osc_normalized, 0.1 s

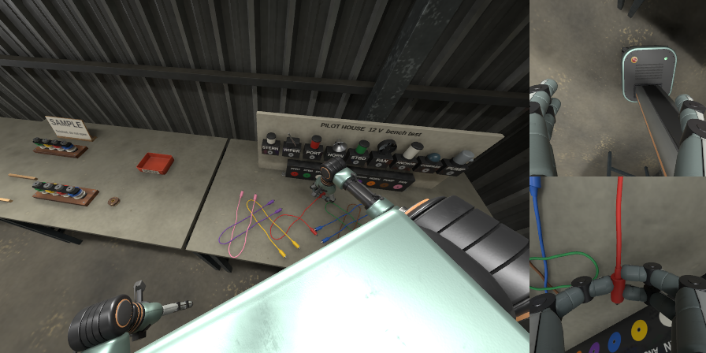R 384 -460 67, 4 -11 -99, 96 27 0, 6, tips 0 -12 129, 12 10 131, -12 11 130. L 232 248 131, 0 -1 -100, -9 -100 1, 126, tips 0 75 145, 12 -74 147, -12 -74 147. Base. Head -26 53. Camera 118 -33 799, 54 -26 -80, -44 -90 0

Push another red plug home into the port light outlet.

[0.000, 0.000, 0.000, 0.000, 0.000, 0.000, 0.99, 0.000, 0.000, 0.000, 0.000, 0.000, 0.000, 0.000, 0.000, 0.000, 0.000, 0.000, 0.000, 0.000, 0.000, 0.000, -1.00, 0.000, 0.000, 0.000, 0.000, 0.000, 0.000, 0.000, 0.000, 0.000, 0.000, 0.000, 0.000, 0.000, 0.000]
